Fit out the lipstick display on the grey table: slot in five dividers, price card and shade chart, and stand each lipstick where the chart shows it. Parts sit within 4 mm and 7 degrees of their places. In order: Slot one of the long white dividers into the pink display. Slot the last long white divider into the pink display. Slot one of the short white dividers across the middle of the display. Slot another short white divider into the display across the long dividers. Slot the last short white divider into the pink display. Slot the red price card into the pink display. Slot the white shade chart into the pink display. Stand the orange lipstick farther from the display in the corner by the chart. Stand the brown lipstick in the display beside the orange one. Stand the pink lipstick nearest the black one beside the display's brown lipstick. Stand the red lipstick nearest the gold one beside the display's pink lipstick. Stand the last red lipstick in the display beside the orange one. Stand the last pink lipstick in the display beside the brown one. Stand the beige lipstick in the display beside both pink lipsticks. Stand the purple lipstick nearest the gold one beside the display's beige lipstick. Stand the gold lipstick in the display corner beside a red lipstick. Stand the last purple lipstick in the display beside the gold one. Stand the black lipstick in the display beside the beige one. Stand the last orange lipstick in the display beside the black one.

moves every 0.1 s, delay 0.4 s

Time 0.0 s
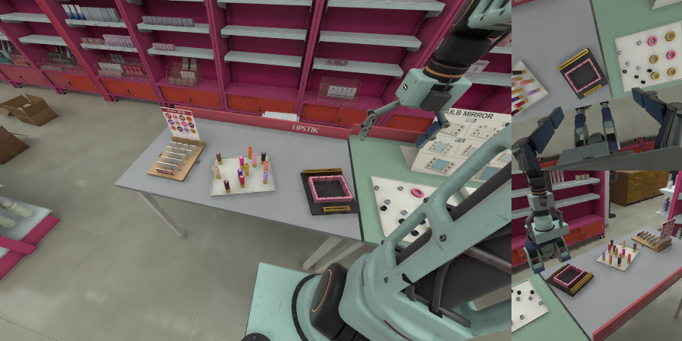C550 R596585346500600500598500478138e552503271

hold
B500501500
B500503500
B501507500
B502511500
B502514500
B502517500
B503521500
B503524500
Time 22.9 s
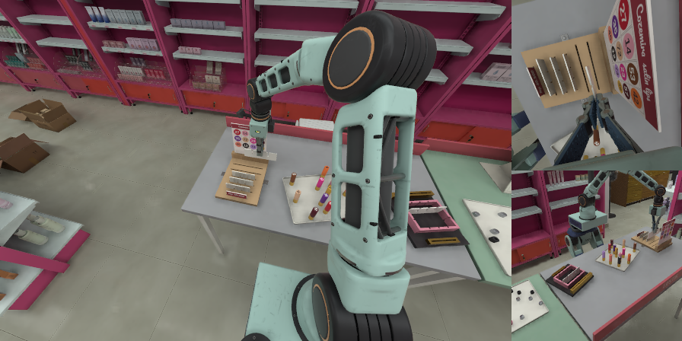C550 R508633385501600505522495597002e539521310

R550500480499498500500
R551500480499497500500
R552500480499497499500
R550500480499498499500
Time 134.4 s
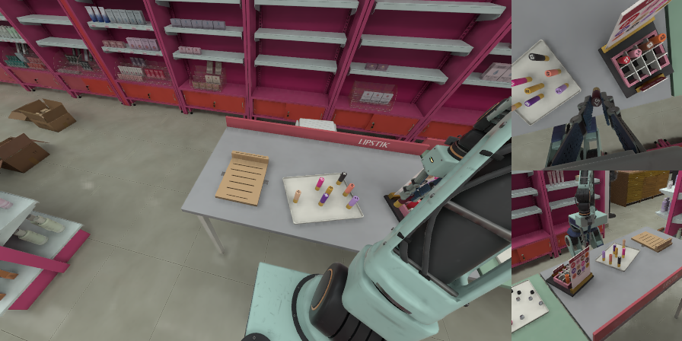C550 R629623325499600500596501473019e564509282

R554500500500514498500
R554503501500513498500
R551508501500512499500
R539516501501510499500
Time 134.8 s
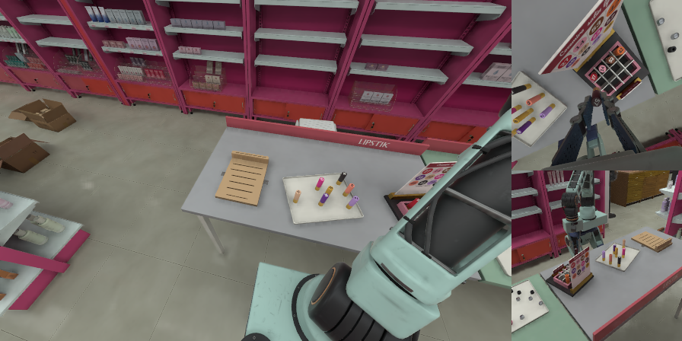C550 R653622325499600500588501452019e578518290

R525521501501506499500
R512517501501503499500
R504512501
R500505501500500499500
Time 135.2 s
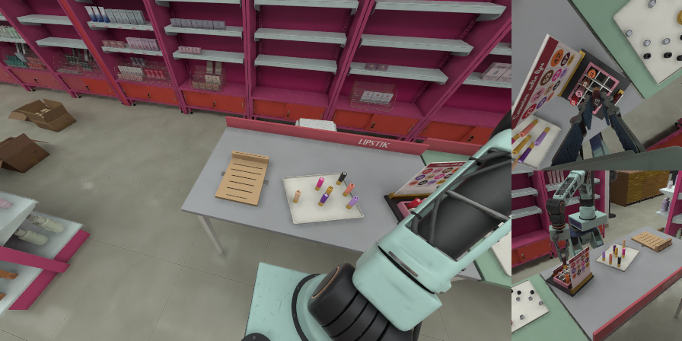C550 R676625325499600499577500436019e595533294

hold
hold
R500500499
R500501499
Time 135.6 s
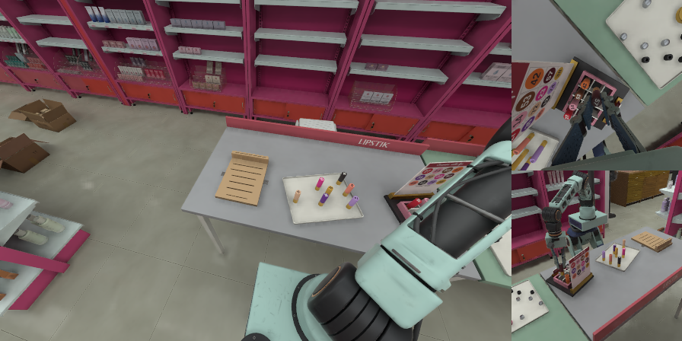C550 R681632325500600500574500433019e601541295

R500507500
R500514500
R501522500
R501526500
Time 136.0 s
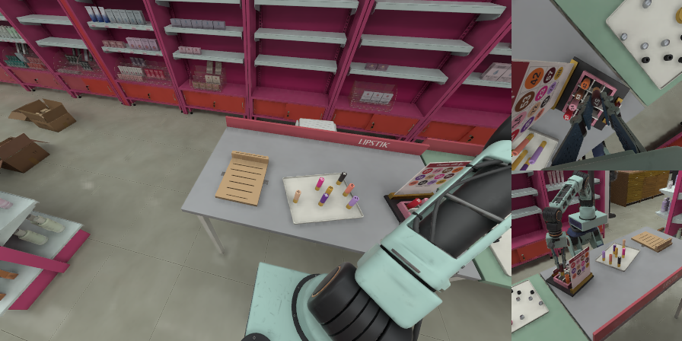C550 R681632325500600500574500433019e601541295

R500525500
R500519500
R500512500
R500508500500500500512
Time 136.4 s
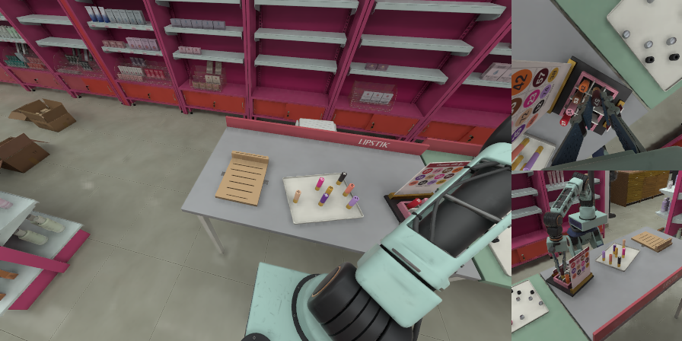C550 R681641325500600500574500433019e602544296

hold
hold
hold
hold
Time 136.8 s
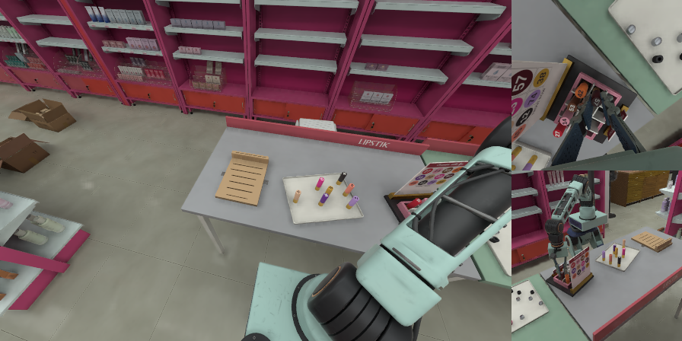C550 R681647325500600500574500433021e603546297

hold
R500490500
R498479500
R489469501
R477469501
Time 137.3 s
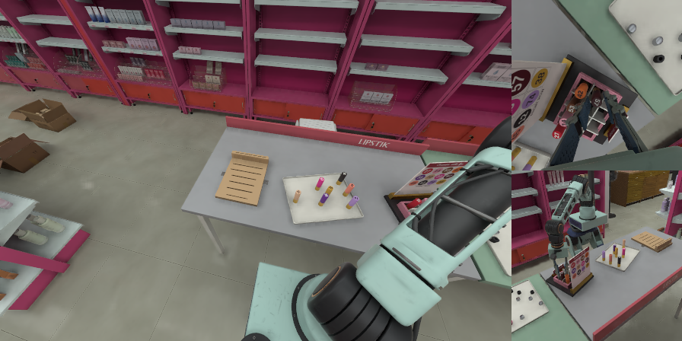C550 R681647325500600500574500433032e603546297

R463479500
R451494500
R446501501
R446501502e463473499
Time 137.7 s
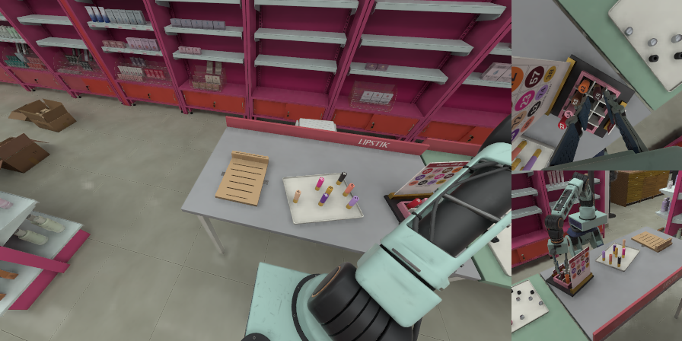C550 R677638326500600500574500433032e597538296

R446501503
R447502505
R448502509
R449501513
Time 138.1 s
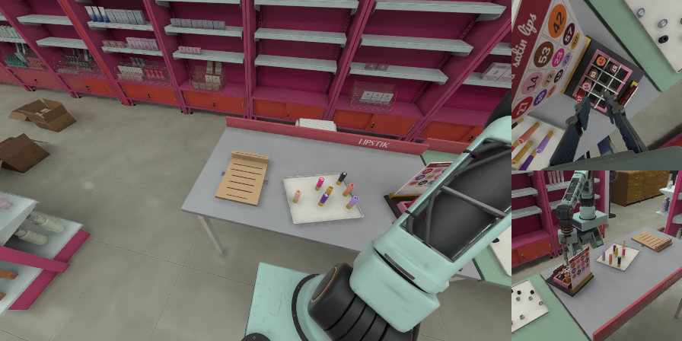C550 R659634326501600500574500433032e586526295

R449501518500500501500
R450501521
R451501524
R451501525
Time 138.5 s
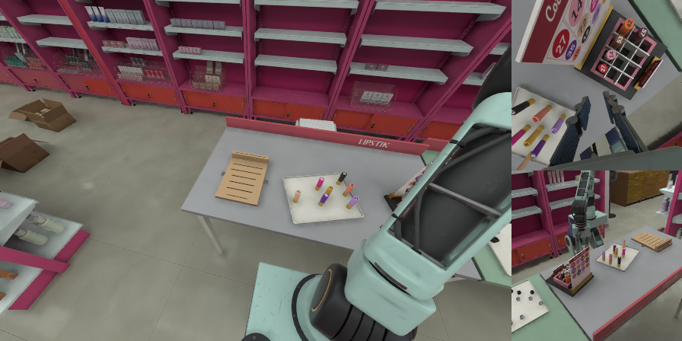C550 R633635329501600500574499433032e568515293

R451501525
R452501525
R453501525
R452502525
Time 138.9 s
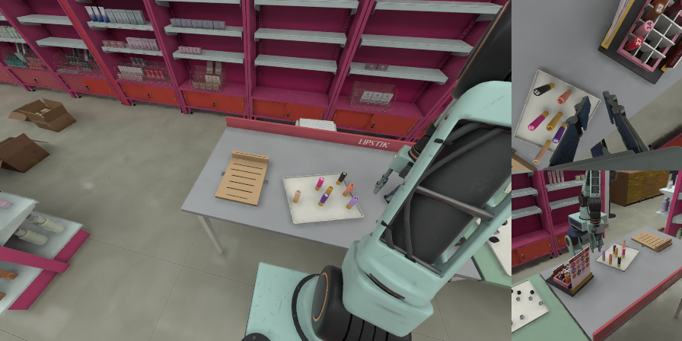C550 R611635338501600500574499433032e557512292

R452502524
R454503524
R462507520
R473512514501500501500
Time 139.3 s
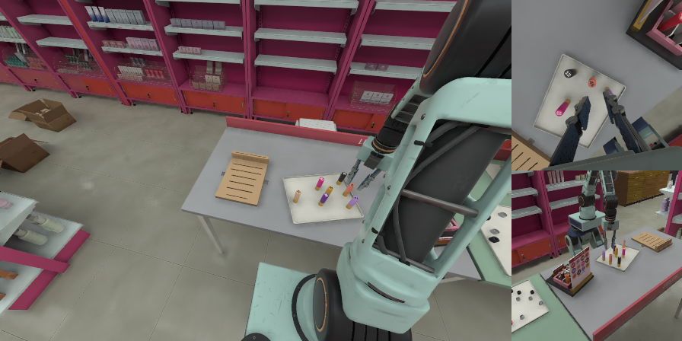C550 R593636348501600499574499433032e551511293

R486512507
R495510502
R499506501
hold
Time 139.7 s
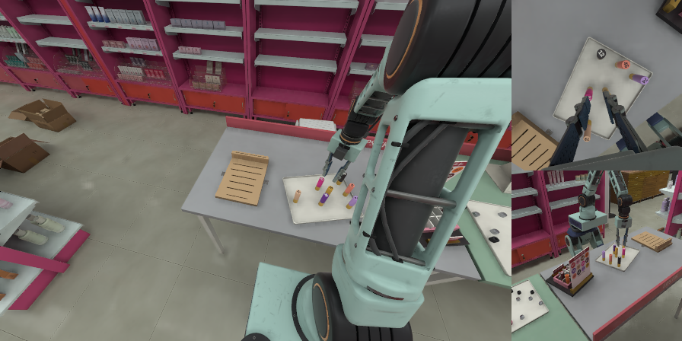C550 R572638359501600499574499433032e543513298

hold
hold
R501507500
R501515500
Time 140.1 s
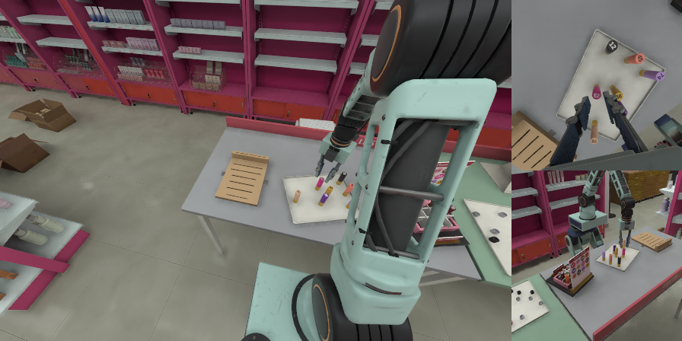C550 R569642360500600500574500433032e543514300

R500518499
R500516499
R500510500
hold
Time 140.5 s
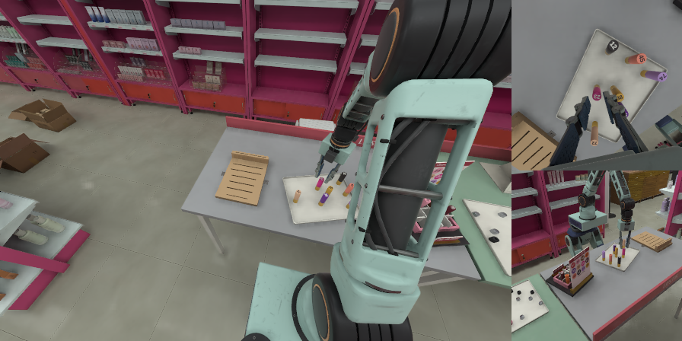C550 R570644360500600500574500433032e543514300

hold
R500499500500500500468
hold
hold
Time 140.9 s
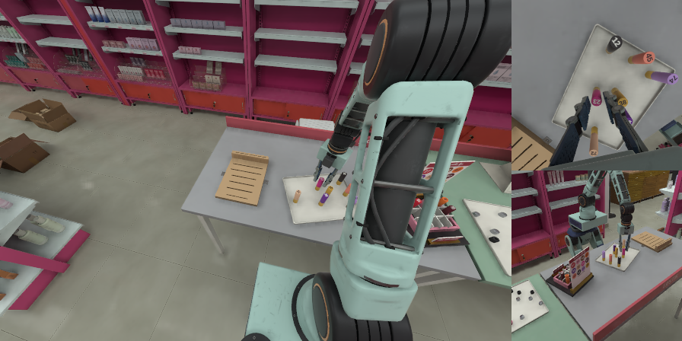C550 R570650360500600500574500433032e544517304

hold
hold
hold
hold
hold
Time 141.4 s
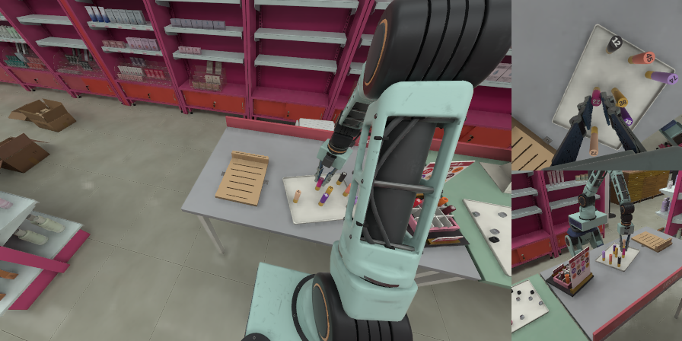C550 R570649360500600500574500433020e544517304

R500490499
R501478499
R503463498
R507454497
R517455491
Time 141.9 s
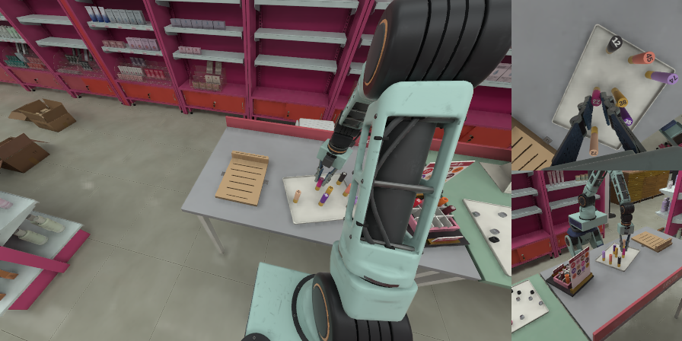C550 R570649360500600500574500433020e544517304

R530462485
R540476479
R546488476
R548496476
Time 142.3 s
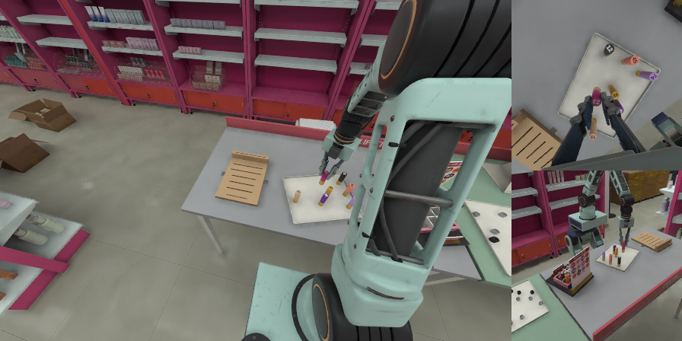C550 R571635359500600500574500433020e543511295

R549499476
R549500475
R548500475
R548500475
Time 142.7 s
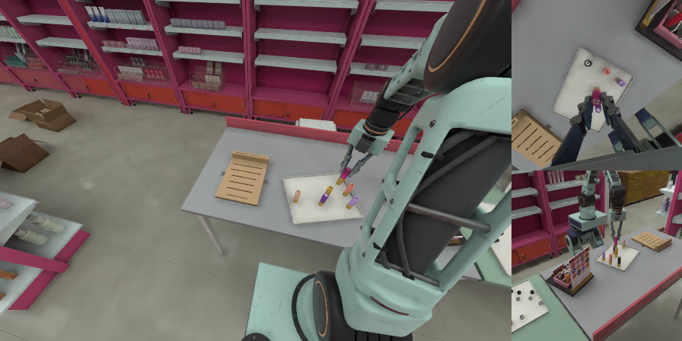C550 R590623349499600500574501433020e549508286

R549499476
R550499477e519508508
R550499480
R552499484499500499500
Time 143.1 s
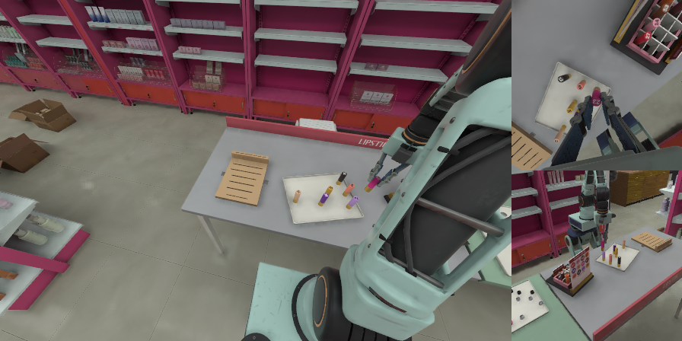C550 R611623338499600500574501433020e557509287

R553499487
R553500492
R554500495
R554503497
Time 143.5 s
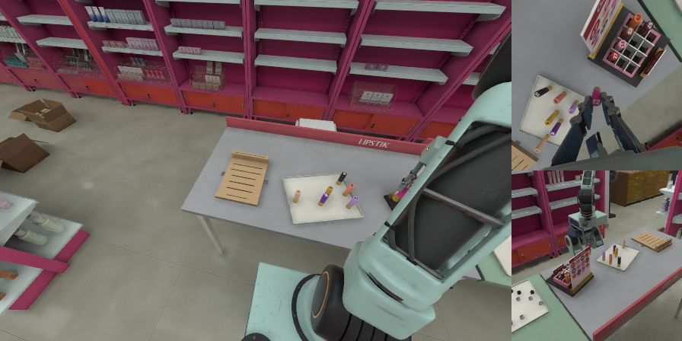C550 R634622329499600500574501433020e568514290

R551508498
R538516499
R524521500
R511517501
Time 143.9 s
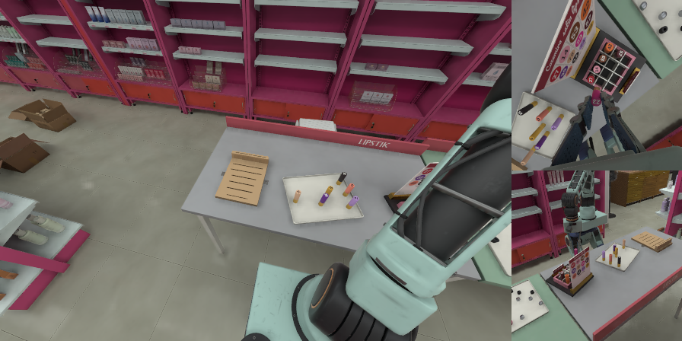C550 R654622326499600499574500433020e579521294

R503511500
R500505500500500499500
hold
hold
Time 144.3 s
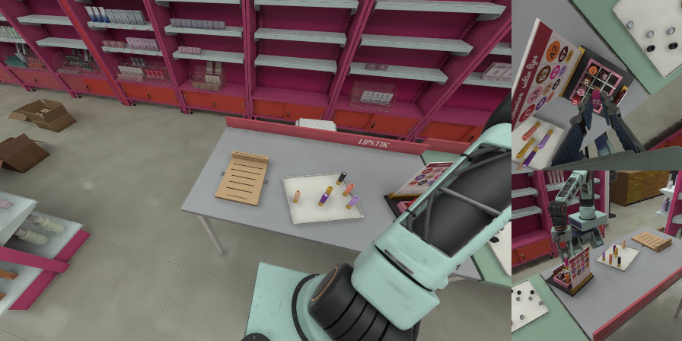C550 R671629325499600500574501433020e593533296

hold
R500507500
R500515500
R500523500
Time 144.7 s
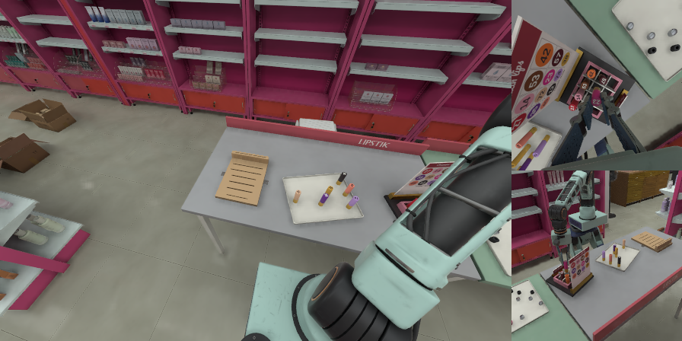C550 R672632325500600500574500433020e594534297

R500526500
R499525499
R500519499
R500512500
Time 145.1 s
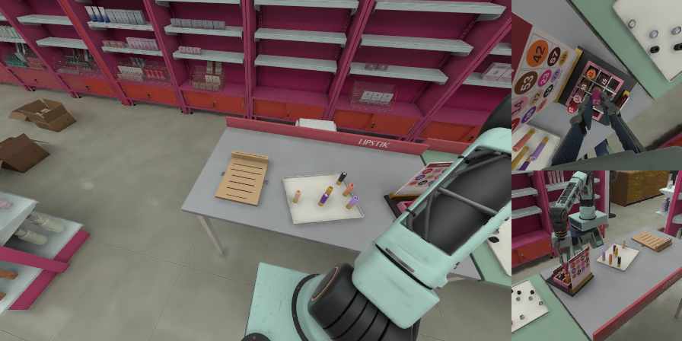C550 R672637325500600500574500433020e595536298

R500508501500500500511
hold
R500501500
hold
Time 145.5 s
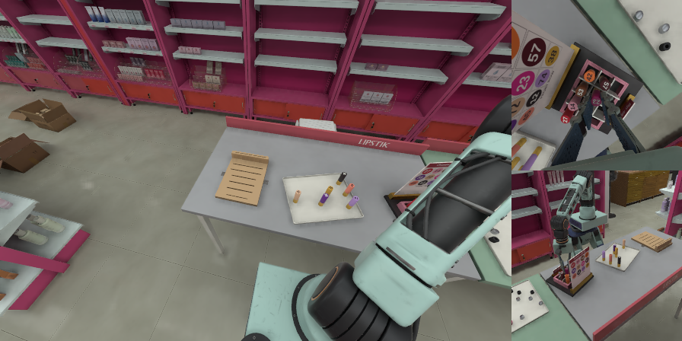C550 R672646325500600500574500433020e597539299

hold
hold
R500490500
R498478500
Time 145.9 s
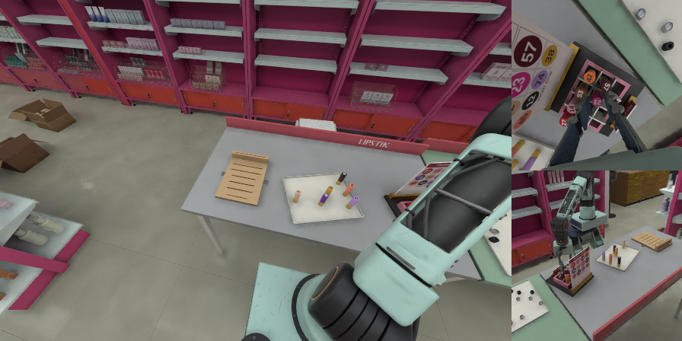C550 R672647325500600500574500433031e597540299

R488470500
R475470501
R462480502500500500500
R452494501
R447501502
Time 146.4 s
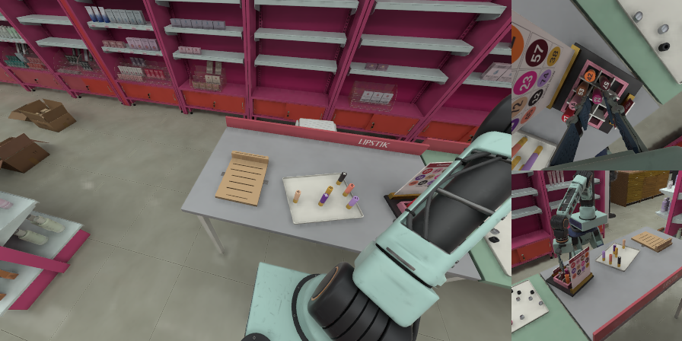C550 R671641325500600500574500433031e593535298

R446501503e465477496
R446501504e466480495
R445501506
R446501507
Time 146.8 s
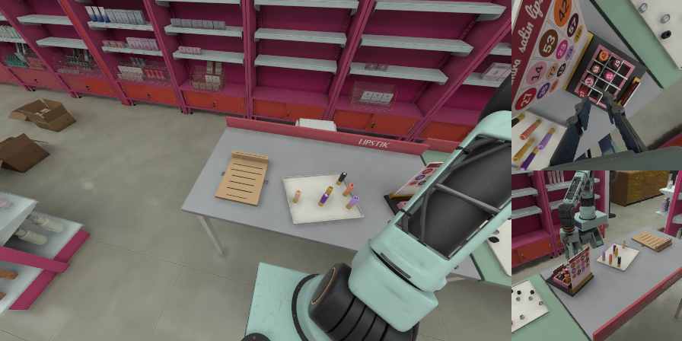C550 R656634325500600500574500433031e583525296

R447501508500500501500
R447501510
R447501510
R446501510
